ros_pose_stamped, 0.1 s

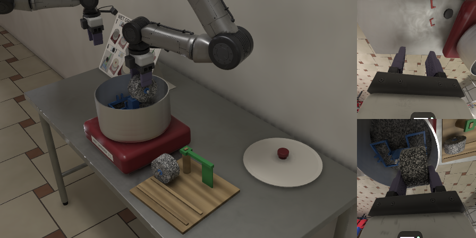R 53 -130 309, 1 3 -100, -48 -88 -3, 50. L 300 221 303, 0 0 -100, -60 -80 0, 48. Base. Camera -1054 -811 987, 75 37 -55, 42 -91 -4
right_pose: {position: {x: 0.0525, y: -0.1300, z: 0.3088}, orientation: {x: -0.969, y: 0.245, z: -0.002, w: 0.015}}
right_gripper: {position: 0.0500}
left_pose: {position: {x: 0.3003, y: 0.2212, z: 0.3033}, orientation: {x: -0.948, y: 0.317, z: 0.000, w: 0.002}}
left_gripper: {position: 0.0478}
base: {forward: 0.0000, left: 0.0000, turn_left: 0.000}

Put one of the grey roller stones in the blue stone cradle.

right_pose: {position: {x: 0.0511, y: -0.1291, z: 0.2920}, orientation: {x: -0.970, y: 0.242, z: -0.002, w: 0.015}}
right_gripper: {position: 0.0408}
left_pose: {position: {x: 0.3010, y: 0.2201, z: 0.3033}, orientation: {x: -0.948, y: 0.317, z: 0.000, w: 0.002}}
base: {forward: -0.0001, left: -0.0001, turn_left: 0.000}
